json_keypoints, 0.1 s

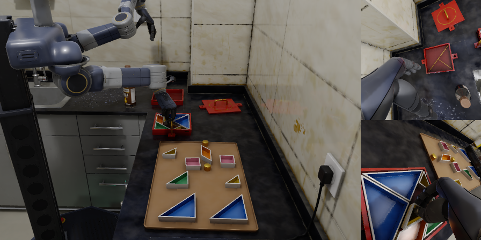R 508 4 40, -5 3 -100, 29 -96 -4, 0, tips 15 40 124, 23 53 125, 6 54 125, -10 43 56, -22 42 51. L 515 380 381, -38 0 -93, -93 0 38, 96, tips 15 12 123, 21 -106 124, 4 -106 125, -13 -107 122, -28 -104 102. Base. Camera 26 -1188 684, 37 81 -45, 91 -41 0
{"right": {"points": [514.1, 0.5, 160.0, 505.0, 13.5, 40.6, 510.8, -5.6, 39.8], "thumb": [14.6, 40.4, 124.2], "index": [23.4, 52.8, 125.2], "middle": [6.0, 53.9, 125.0], "ring": [-9.9, 43.0, 56.2], "little": [-21.7, 41.8, 51.0]}, "left": {"points": [560.1, 379.9, 492.5, 461.2, 379.6, 403.1, 568.7, 379.9, 359.5], "thumb": [15.1, 12.0, 123.1], "index": [21.1, -105.7, 124.2], "middle": [4.0, -106.2, 125.3], "ring": [-12.5, -106.9, 121.5], "little": [-28.1, -104.4, 102.2]}, "base": [0.0, 0.0, 0.000]}

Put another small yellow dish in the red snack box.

{"right": {"points": [513.7, -0.8, 150.3, 504.8, 12.4, 31.0, 510.7, -6.7, 30.1], "thumb": [16.8, 55.8, 118.3], "index": [21.3, 44.0, 121.4], "middle": [5.5, 47.1, 121.6], "ring": [-10.0, 43.3, 56.0], "little": [-21.1, 41.0, 51.6]}, "left": {"points": [559.9, 379.3, 492.8, 461.0, 379.1, 403.4, 568.5, 379.4, 359.8]}}
